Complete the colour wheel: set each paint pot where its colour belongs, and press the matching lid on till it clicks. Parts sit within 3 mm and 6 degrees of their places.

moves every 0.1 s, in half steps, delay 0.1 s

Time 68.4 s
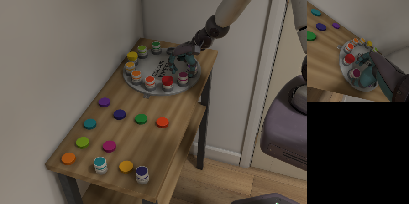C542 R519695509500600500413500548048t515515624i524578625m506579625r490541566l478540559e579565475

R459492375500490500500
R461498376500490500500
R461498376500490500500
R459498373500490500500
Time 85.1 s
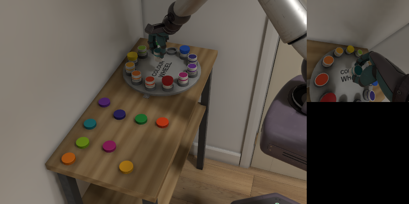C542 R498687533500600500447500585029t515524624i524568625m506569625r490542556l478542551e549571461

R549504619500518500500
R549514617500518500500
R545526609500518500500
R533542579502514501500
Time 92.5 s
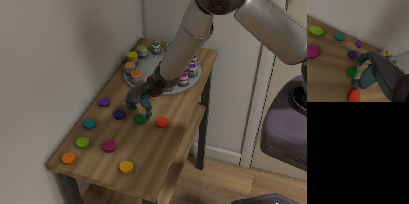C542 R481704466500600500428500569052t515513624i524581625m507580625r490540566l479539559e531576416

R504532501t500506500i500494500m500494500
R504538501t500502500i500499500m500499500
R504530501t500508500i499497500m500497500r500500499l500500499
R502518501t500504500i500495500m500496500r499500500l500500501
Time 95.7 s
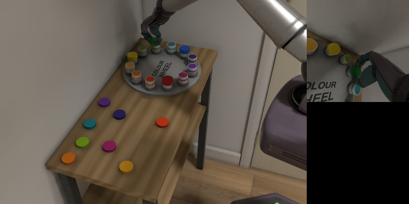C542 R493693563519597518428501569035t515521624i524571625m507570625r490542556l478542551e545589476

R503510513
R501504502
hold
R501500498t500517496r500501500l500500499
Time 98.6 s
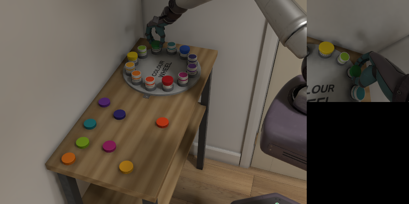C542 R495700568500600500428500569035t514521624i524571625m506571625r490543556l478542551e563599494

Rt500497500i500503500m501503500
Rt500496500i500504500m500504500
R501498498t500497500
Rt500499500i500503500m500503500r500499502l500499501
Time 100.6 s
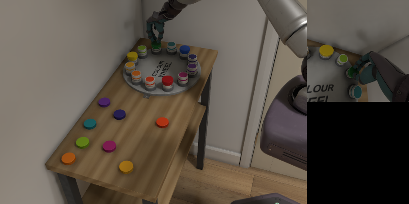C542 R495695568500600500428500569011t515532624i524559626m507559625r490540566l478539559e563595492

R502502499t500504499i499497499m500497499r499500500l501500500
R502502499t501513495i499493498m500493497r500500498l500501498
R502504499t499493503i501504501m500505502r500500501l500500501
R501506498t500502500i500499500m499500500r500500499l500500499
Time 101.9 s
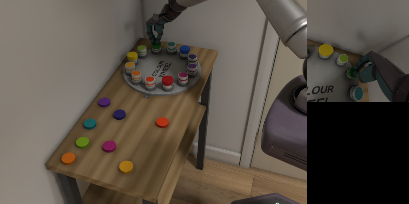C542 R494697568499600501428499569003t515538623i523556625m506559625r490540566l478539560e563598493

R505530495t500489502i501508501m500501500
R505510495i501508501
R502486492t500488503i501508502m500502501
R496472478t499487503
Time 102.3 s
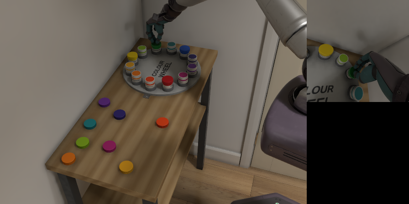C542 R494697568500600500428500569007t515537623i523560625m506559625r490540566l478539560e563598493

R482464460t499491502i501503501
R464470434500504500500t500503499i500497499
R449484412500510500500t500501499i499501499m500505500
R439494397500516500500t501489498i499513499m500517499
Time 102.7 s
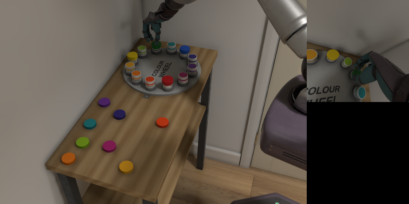C542 R490692560500600500429500570019t515528626i524563626m506561626r490540566l478539560e560591489

R435496394500520500500t500484499i500518500m500519500
R437496394500522500500
R437498394500524500500i500506500
R437498394500524500500m500502500
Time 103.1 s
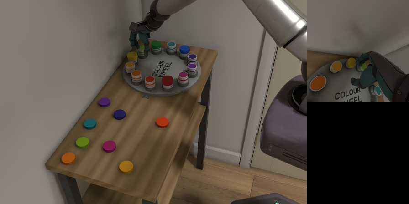C542 R478692541500600500438500579051t515514624i524580626m506580626r490540566l478539560e545585472

R435498394500524500500
R437498394500522500500
R437498394500522500500
R437498394502524499500
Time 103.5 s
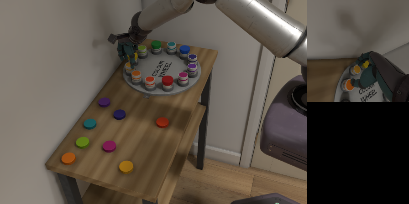C542 R468692524500600499449500586053t515513624i524581626m506581626r490540566l478539560e529585448

R435500394501524498500
R435506394500524500500
R439514397500522500500
R444534406500518500500
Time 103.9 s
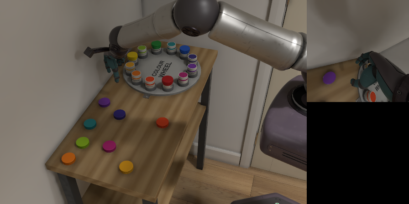C542 R455692502500600500464500593053t515513624i524581626m506581626r490540566l478539560e521593426

R453552421500514500500
R470558449500510500500
R486552474
R498530491
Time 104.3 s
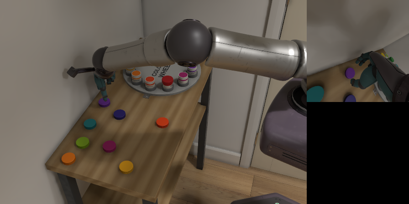C542 R447700490500600500472500596053t515513624i524581626m506581626r490540566l478539560e516604414

R502512499
hold
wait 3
R503498503
hold
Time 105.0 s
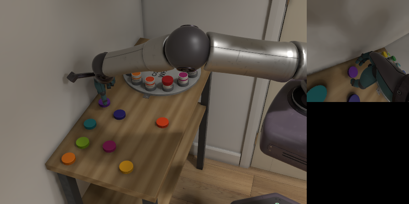C542 R446704489500600500472500596053t515513624i524581626m506581626r490540566l478539560e515608413

hold
hold
R502516501
R504530501t500507500i500494500m500494500
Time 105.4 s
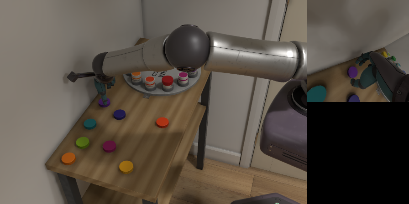C542 R446704489500600500472500596053t515513624i524581626m506581626r490540566l478539560e515608413

R504538501t500503500i500499500m500499500
R503530503t501508499i500497499m500496499r500500499l501500499
R502516501t500504500i500494500m500495500r500500501l501500500
R502506501i500495500m500495500r500500501
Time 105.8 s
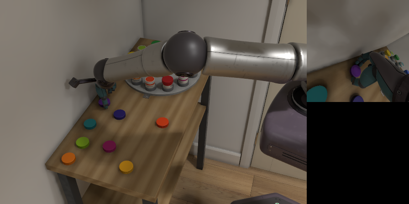C542 R447710489500600500472500596043t515519624i524577625m506577625r490540566l479539559e514612414

Rt500503500i500495500m500495500
Rt500499500i500495500m500496500
Rt500505499i500497499m500497499r500500499l500500499
R504498499t501512498i499495499m500495498r500500497l500500497
R506472500t502518497i499493499m500494498
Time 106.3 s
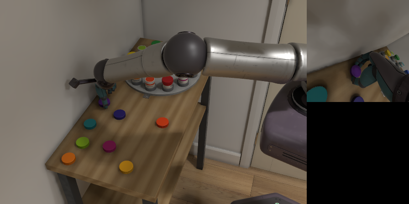C542 R446710489500600500472500596038t515519624i524573626m506572625r490540567l479539560e514612414

R513440506r500500497l501500497
R535412516501498498500t501517496i499491498m500492498r500500497l501500498
R563406527501496496500m500491498r500500497l501500498
R591426539504492493500r500500497l500500498
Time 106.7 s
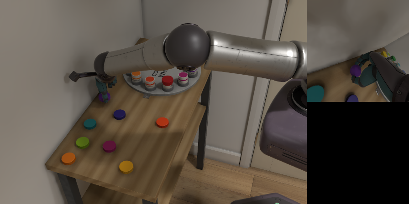C542 R448704490500600500472500596035t516522624i524573626m506572625r490540563l479539556e516605413

R610452546505490491500r500500497l500500498
R621478551505488489500
R625490552506488487500r500501497l500501498
R625498552506488487500
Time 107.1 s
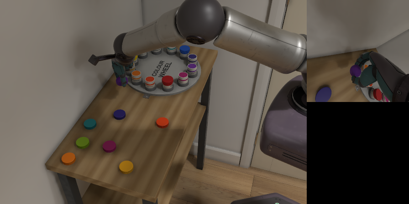C542 R467692498505600503467499594035t515522624i524572625m506572625r490540559l479539553e522589416

R625498552506490487500
R626498555505490489500
R626500555503488488500r499501499l500501499
R627500553503488488500
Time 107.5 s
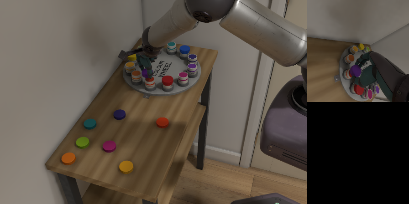C542 R489692508513599507460499592035t515522624i524572625m506572625r490541557l479540552e527581422

R625500552505488489500
R623500552505488489500r500502499
R621504551505490489500
R602512544505492491500
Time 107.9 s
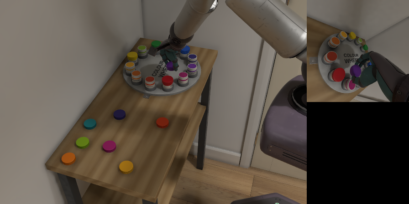C542 R512692518519598511453499588035t515522624i524572625m506572625r490542556l478541551e533574434

R577518531502494492500
R543518518502496494500
R519512507
hold
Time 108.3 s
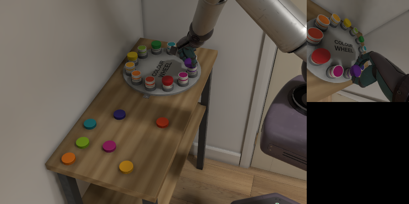C542 R527694525524596514449500586035t515522624i524572625m506572625r490543556l478541551e537573443

hold
R502500499
hold
hold
hold
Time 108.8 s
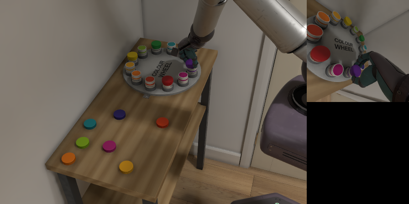C542 R528695525524596514449500586035t515522624i524572625m506572625r490543556l478541551e536574443

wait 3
R501500498
hold
hold
R502498501
hold
R504502501
R504510501
R505512503
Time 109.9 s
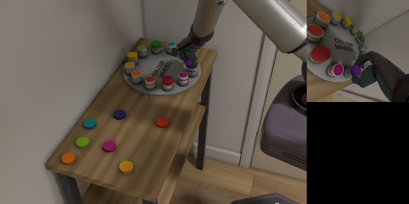C542 R528695525524596514449500586035t515522624i524572625m506572625r490543556l478541551e536574443

R507508506
R511502507
R511500505
R513502506495500509500
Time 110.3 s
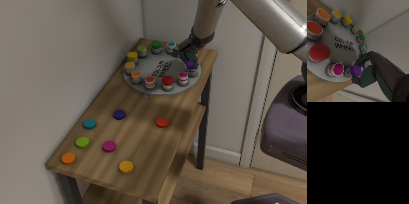C542 R528697525524596514449500586035t515522624i524572625m506572625r490543556l478541551e535575444

R512506503488500522500
R511510505481500532500
R507512504478500536500
R503508503483500533500
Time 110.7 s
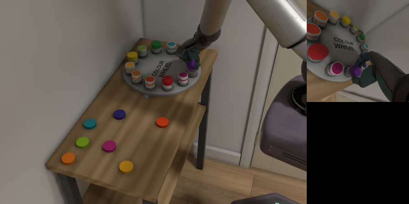C542 R530698526517598510449500586035t515522624i524572625m506572625r490543556l478541551e545571455

hold
R500500500495498509500
hold
hold
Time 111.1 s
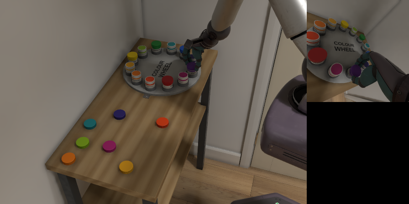C542 R529700526500600501449500586035t515522624i524572625m506571625r490543556l478541551e558569468

R502500499500500500500
Rt500509499i500496500m500496499
Rt499500500i500499500m500499500
Rt500498500i500502500m500502500
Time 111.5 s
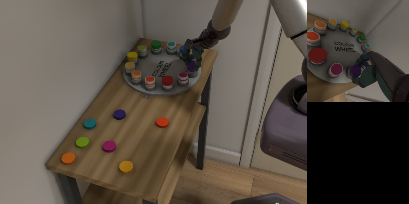C542 R529700526500600500448500586035t515522624i524572625m506572625r490543556l478541551e559569468

Rt500496500i500504500m500504500
hold
Ri500502500m500503500
Rr500499502l501498503
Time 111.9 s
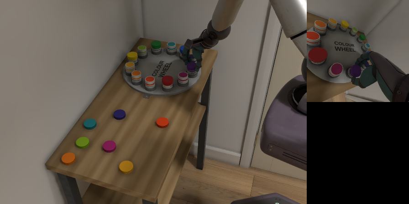C542 R530700526500600500448500586043t515517624i524576625m507576625r490543556l478541551e559569468

Rr500498506l500498505
Ri500501500r500499504l500499504
Rr500499506l500500502
R500488500r500499505l501500502
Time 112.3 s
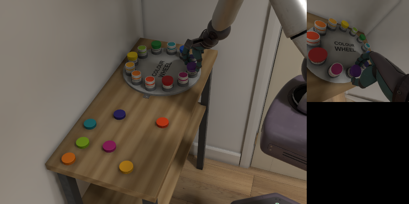C542 R530700526500600500448500586044t515517624i524576625m507577625r490541561l478539555e559569468

R501472498
R501466498l500500502
R502470499r500500501l500500502
R502484499t500512500i500488500m500488500l500500502
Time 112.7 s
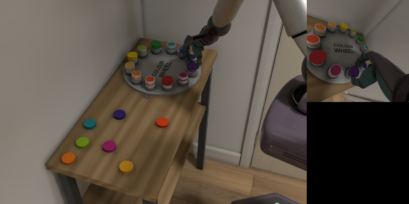C542 R529696526500600500448500586045t515517624i524577625m507577625r490540565l478539557e561566466

hold
R501500498t500511500i500487500m500487500
R501502498t500510500i499494500m500494500
Rt500503500i500494500m500494500
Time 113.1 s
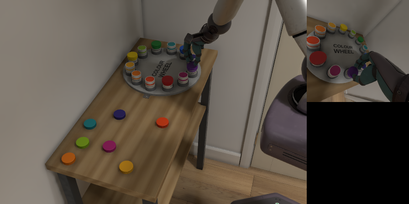C542 R529694526500600500448500586020t515529624i524564626m507564626r490540566l478539559e562565466

R502502499t500503500i500495500
R502502499t501504499i500497499m500497499
R502504499t502519494i498491497m499491496r500500498l501500499
Rt501506498i499496499m500496498r500500499l501500500
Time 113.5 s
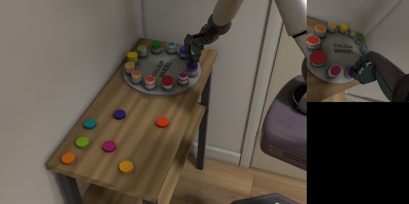C542 R529695526500600500448500586010t515533624i524559625m507559625r490540566l478539559e561565466

R500502500t501514495i499492498m499492497r500500498l500500498
R500502500t500497501i500501500m500501501r500500501l500500501
R500504500t499492503i501505501m500505502
R502508499
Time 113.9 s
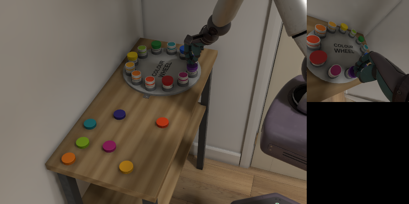C542 R529696526500600500448500586000t516544621i523554624m506553623r490540564l479539558e561566466

R502514499
R502520499
R502530499
R502534499i500501501m500501501
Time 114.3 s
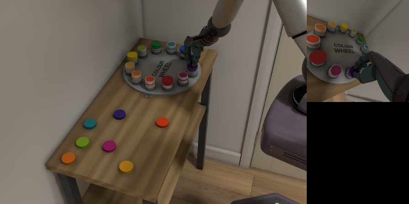C542 R529697526499600501448499586006t515536624i524557625m506558624r490540566l479539559e560567467

R503534497i500501501
Rt501504500i500499500m500499500
Rt502511497i499496499m500495498r500500497l500500498
Rt502517494i499493497m500493496
Rt502515495i499494497m500495497r500500497l501500497
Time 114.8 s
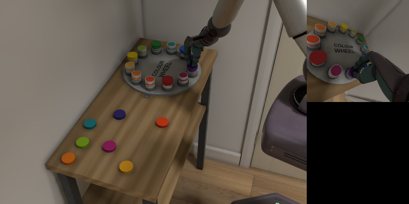C542 R529697526499600501448499586005t515536624i523557625m506557624r490540565l479539559e560567467

R502520499t502512496i499496498m500498499l501500499
R501494502t501501501i500503502m500503502r500500501l501500501
R498474493t500492503i501507503m500506503r500500502l500500502
R490464475t500490503i501507503m500507503
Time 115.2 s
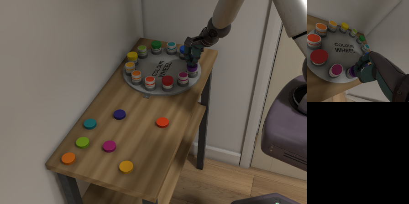C542 R529697525500600500448500586000t515544621i523553623m506553623r490540563l479539557e560567467

R477466446r500500502l500500502
R465480414500498500500i500502500
R453490396500494500500t500488501i500511500m500511500
R448496387500490500500t500478500i500521500m500521500
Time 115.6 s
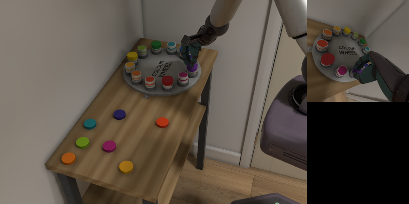C542 R525692517500600500448500585010t515534624i523560626m506560625r490540566l479539559e558562458

R448498387500490500500
R448500385500490500500e455500397
R450500385500490500500e460502394
R448500385500488500500t500499500e469504392
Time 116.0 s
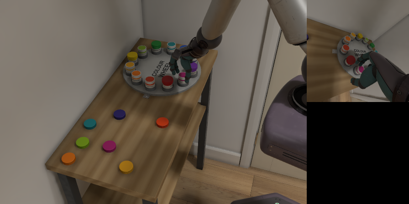C542 R516692497500600500443500582051t515514624i523580626m506580626r490540566l479539560e549561441

R450502387500488500500
R448508387500488500500
R452524392500490500500
R456544401500492500500
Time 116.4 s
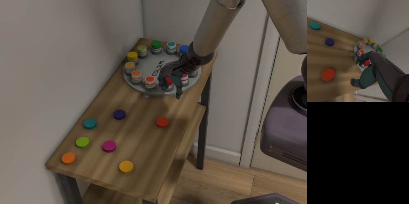C542 R506692476500600500437500578053t515513624i523581626m506581626r490540566l479539560e544562421

R468556425
R482556458
R494542482
R501522496
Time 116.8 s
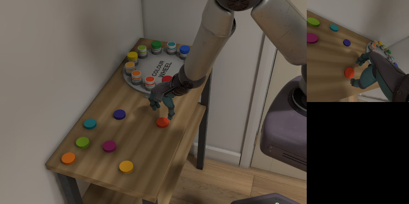C542 R499701461500600501435500576053t515513624i523581626m506581626r490540566l479539560e537571408

hold
R502500501
hold
hold
R502516501
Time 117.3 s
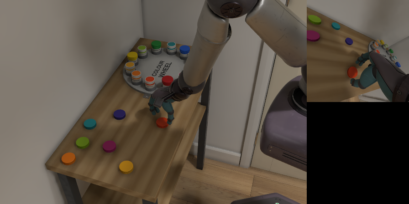C542 R499704461500600500435500576053t515513624i523581626m506581626r490540566l479539560e535573408

R502532501t500506500i500494500m500494500
R504538501t500502500i500499500m500499500
R502530501t500508499i500497499m500496499r500500499l500500499
R504516501t500504500i500494500m500495500r499500500l500499500
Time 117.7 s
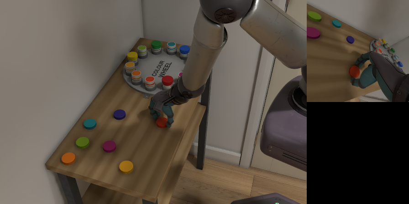C542 R499709461500600500435500576046t515516624i523577626m506577626r490540566l479539560e531577408

Rt500504500i500495500m500495500l500499500
Rt500503500i500495500m500495500r500500501
Rt500504500i500495500m500496500l500501500
Rt500501500m500499500
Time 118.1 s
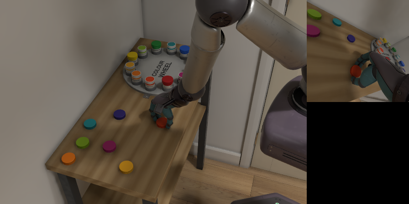C542 R499710461500600500435500576039t515519624i524573626m506573625r490540566l479538560e530578409

R502498501t500506499i500497499m500498499r500500499l500501499
R501476502t501513498i499495499m500495498r500500497l501500497
R500446508t501518496i499493498m500492497l501500497
R494418529501504496500t501516497r500500497
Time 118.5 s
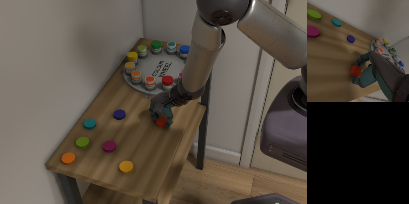C542 R499708461500600500435500576036t515521624i524572625m506572625r490540564l479539558e531577409

R487410555504510493500t501517496i499491498m500491497r500500497l501500498
R477426585507518488500m500491498r500500497l501500498
R470448604509522484500r500500497l500500498
R467472615511526482500r500500497l500500498
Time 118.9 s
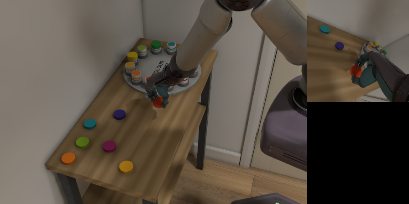C542 R497695470504600502439501579035t515522624i524571625m506571625r490540561l479539555e538569407

R465488621511526482500
R467498622513526483500r500501498l500501498
R468504620513526483500
R474512597510522484500
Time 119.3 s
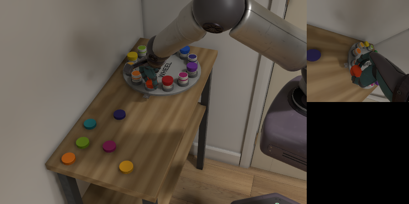C542 R490692494518598508455501589035t515522624i524571625m506571625r490540558l479540553e529580408

R481518570507518488500r499501498l500501499
R492516539
R498512516
R503504505502502501500r500502499l500501499
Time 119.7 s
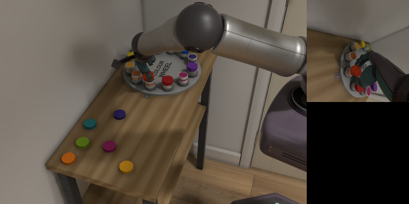C542 R487695506526596509464501593035t515522624i524571625m506571625r490541556l478541552e520594411

R502502501502500501500
hold
hold
hold
R504506501
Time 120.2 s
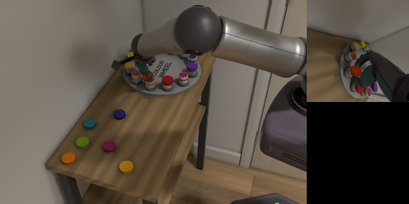C542 R487696506526596510464500593035t515522624i524571625m506571625r490543556l478542551e520595411

R503512503
R505510503
R509504505
R514500504
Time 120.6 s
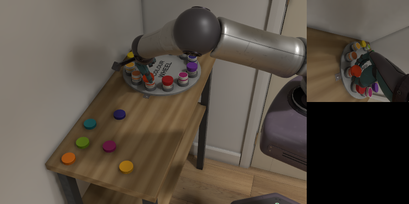C542 R487697507526596510464500593035t515522624i524571625m506571625r490543556l478542551e519596412

R514502504499500502500
R514504504494500515500
R511506505488500528500
R509508505484500537500
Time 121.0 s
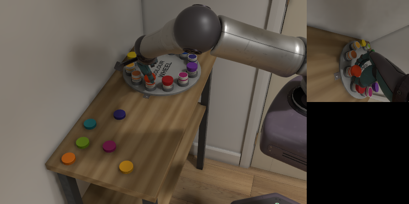C542 R488698507523597509464500593034t515522624i524572625m506571625r490543556l478542551e520595413

R508510502485500540500
R504506501490500528500
hold
hold
